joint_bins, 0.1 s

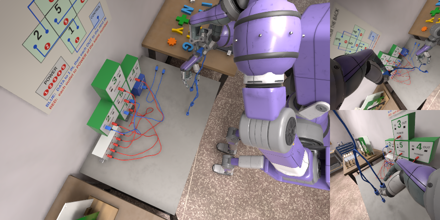R joints 67 56 -40 109 104 -58 19, 454 -98 264, -38 64 -67, 86 51 0, 15, tips 15 26 125, 15 68 125, 6 44 74, -10 40 66. L joints 163 5 -82 62 97 -110 28, 450 -6 635, -4 38 -93, -92 35 18, 0, tips 14 -37 124, 16 -59 125, 7 -45 63, -11 -43 55. Torso joints 442. Base. Camera 445 364 1094, 11 -34 -93, -96 -28 -1

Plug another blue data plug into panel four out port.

128 128 128 128 128 128 128 40 128 128 128 128 128 128 128 128 128 128 128 128 128 128 128 128 128 128 128 0 128 128 128 128 128 128 128 128 128 128 128 128 128 128 128 128
